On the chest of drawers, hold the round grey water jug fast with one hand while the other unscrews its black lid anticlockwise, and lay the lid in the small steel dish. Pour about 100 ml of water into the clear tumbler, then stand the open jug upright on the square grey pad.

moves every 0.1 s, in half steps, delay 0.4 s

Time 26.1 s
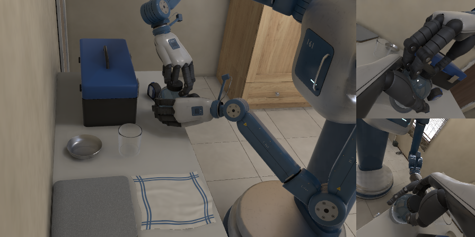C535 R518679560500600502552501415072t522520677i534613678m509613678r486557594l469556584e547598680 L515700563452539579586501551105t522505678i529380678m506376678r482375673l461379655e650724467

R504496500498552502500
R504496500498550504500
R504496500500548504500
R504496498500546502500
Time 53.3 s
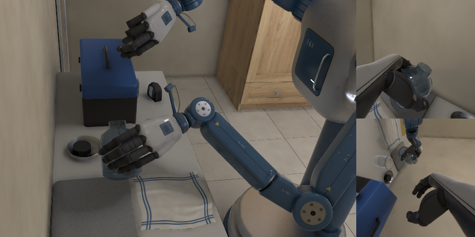C535 R472639549416555503498502400062t522525676i533608678m509608678r486557594l470556585e551584682 L473683460420560495525541587097t525497677i529380678m505377679r482375673l460380655e623708448

L473494446530492516500e484498514
L475510452528492514500e488502516
L480528460524492512500e494504518
L490540476514494508500e502506516
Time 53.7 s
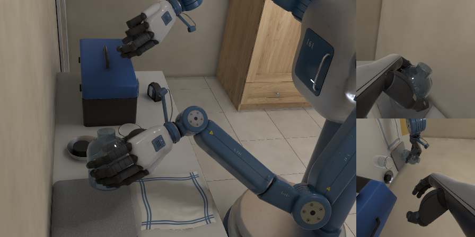C535 R472639549416555503498502400062t522525676i533608678m509608678r486557594l470556585e551584682 L466682449413549505517520597097t525497677i529380678m505377679r482375673l460380655e621708450

L498542492e506508514
L502534500e504506512
L502522502e500504508
hold
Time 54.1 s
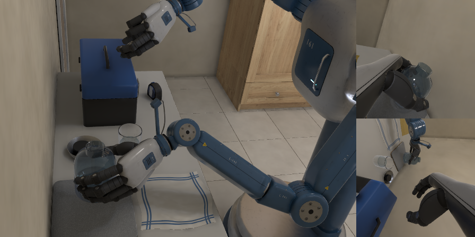C535 R472639549416555503498502400062t522525676i533608678m509608678r486557594l470556585e551584682 L460686439408539509511501599097t525496677i529380678m505377679r482375673l460380655e621709453

hold
L502494500
hold
hold
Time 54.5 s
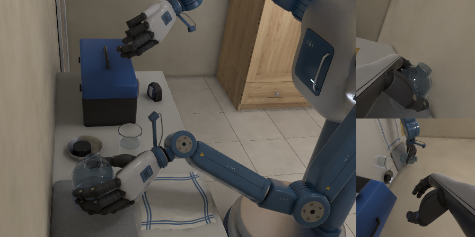C535 R472639549416555503498502400062t522525676i533608678m509608678r486557594l470556585e551584682 L460694439408538509510501599097t525496677i529380678m505377679r482375673l460380655e623711454

L504494500502500500500
L504496500
L504500500
L502504500
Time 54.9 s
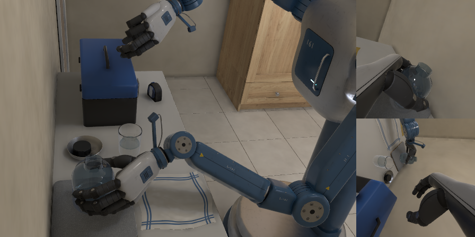C535 R472639549416555503498502400062t522525676i533608678m509608678r486557594l470556585e551584682 L460694439408538509510501599097t525496677i529380678m505377679r482375673l460380655e623711454

L502504500
L502504498
L504504498
L504506500
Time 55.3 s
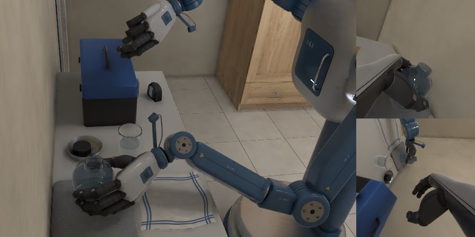C535 R472639549416555503498502400062t522525676i533608678m509608678r486557594l470556585e551584682 L460694439408538509510500600097t525496677i529380678m505377679r482375673l460380655e623711454

L504506500
L502496500
L502494500
hold
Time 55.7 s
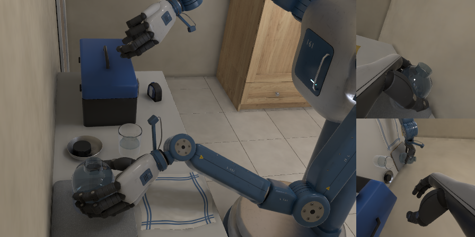C535 R472639549416555503498502400062t522525676i533608678m509608678r486557594l470556585e551584682 L460696439408538509510500599097t525496677i529380678m505377679r482375673l460380655e624712455

hold
hold
hold
L502496498t499463499i500525498m500516498l501502500
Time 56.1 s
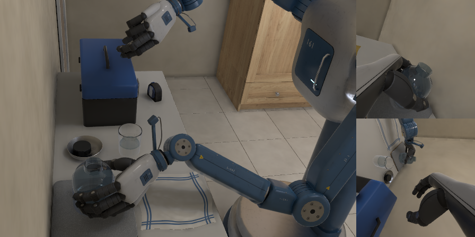C535 R472639549416555503498502400062t522525676i533608678m509608678r486557594l470556585e551584682 L460696439408539509510500599097t525496677i529380678m505377679r482375673l460380655e624712455

Lt500484501i500511500m500507499r500502500l500501500
Lt500500501i500500501m500499500r500499500l500499500
Lt500500501i500499500
L504496500t500499500m500499500r500499500l500499500
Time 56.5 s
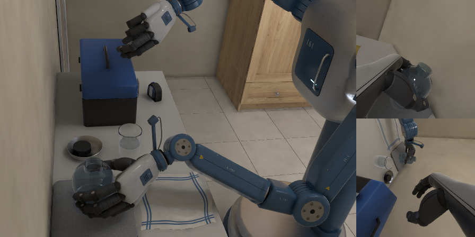C535 R472639549416555503498502400062t522525676i533608678m509608678r486557594l470556585e551584682 L460696439408538509510500599097t525496677i529380678m505377679r482375673l460380655e624712455

Lt501497500i500501500r500499500l500499500
Lt501499500i500499500m500499500r500498500l501500501
Lt500504501i500494500m500493500r500492500l501496500
Lt499510500i500486500m501485499r500489500l501492498
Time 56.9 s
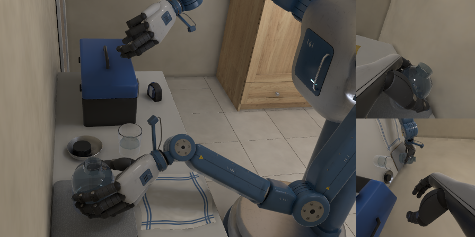C535 R472639549416555503498502400062t522525676i533608678m509608678r486557594l470556585e551584682 L459696439408538509510500600104t524501677i529378678m505375679r482374673l460378655e624712455

Lt498514497i501480499m501484499r500488499l500487496
Lt499513496i500484500m500488500r500489499l500484494
Lt499509496i500490499m500491500r500489500l499485493
Lt500505498i500496499m500494500r500492500l499490495
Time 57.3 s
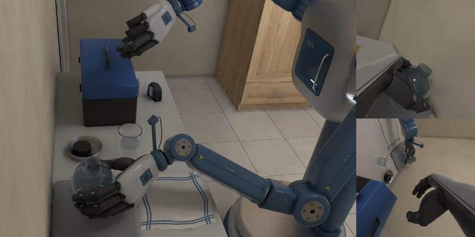C535 R472639549416555503498502400062t522525676i533608678m509608678r486557594l470556585e551584682 L460696439408538509510500599112t523505677i529373678m505370679r482368673l461375655e624712455

Lt500499501
L502498500t500496502
Lt500495502i501494498
Li501493498
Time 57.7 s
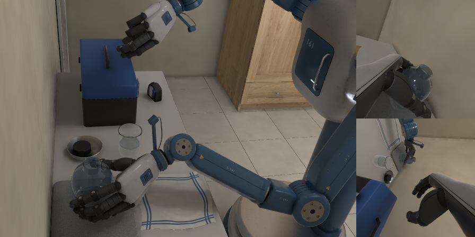C535 R472639549416555503498502400062t522525676i533608678m509608678r486557594l470556585e551584682 L460696439408538509510500600136t521520673i529355678m506353678r482352673l461358648e624712455

hold
Li500497499
hold
hold
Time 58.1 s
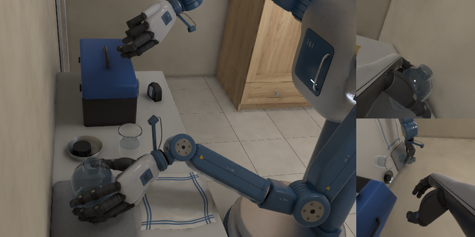C535 R472639549416555503498502400062t522525676i533608678m509608678r486557594l470556585e551584682 L460696439408538509510500600136t522517675i530355678m506351678r482351673l460353646e624712455

hold
hold
hold
hold
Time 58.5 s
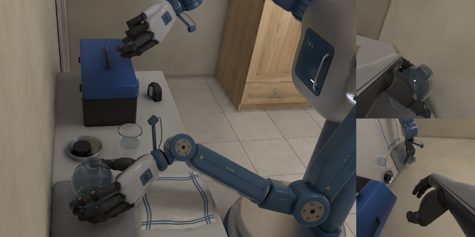C535 R472639549416555503498502400062t522525676i533608678m509608678r486557594l470556585e551584682 L460696439408539509510500600136t522516675i530351677m506351678r482351673l460353646e624712455

L506496500
L512494498
L522490496
L532484496
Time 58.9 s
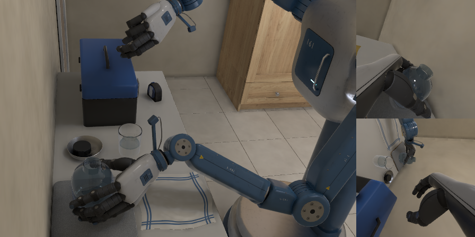C535 R472639549416555503498502400062t522525676i533608678m509608678r486557594l470556585e551584682 L460696439408539509510500599136t522516675i530351677m506351678r482351673l460353646e624712455

L546480495
L556474493e534506480
L562468493e536504474
L564460493500500498500e534502474
